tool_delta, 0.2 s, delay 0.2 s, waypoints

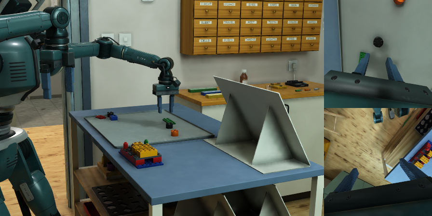R -297 217 1229, 0 100 0, 33 0 95, 110. L 18 422 1909, 0 100 -1, -93 0 -37, 43. Base. Camera 503, 0 21 98, 100 0 0

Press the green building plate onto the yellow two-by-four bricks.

R500500500 L443458526501500500500 B500500500
